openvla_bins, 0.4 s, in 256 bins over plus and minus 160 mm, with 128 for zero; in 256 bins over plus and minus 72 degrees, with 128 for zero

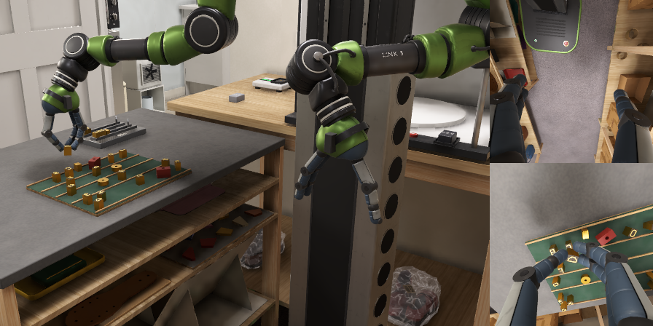R -453 -48 1359, -2 93 37, 72 -24 65, 10, tips 0 -14 145, 12 11 145, -12 16 147. L 160 67 930, -1 93 36, 73 25 -63, 126, tips 0 75 145, 12 -74 147, -12 -74 147. Base. Camera 533, 0 -93 -36

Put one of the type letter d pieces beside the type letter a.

124 96 212 127 160 148 0 128 128 128 128 128 128 128 127 128 128 128 128 128 128 128 255 128 128 128 128 128 128 128 128 128 128 128 128
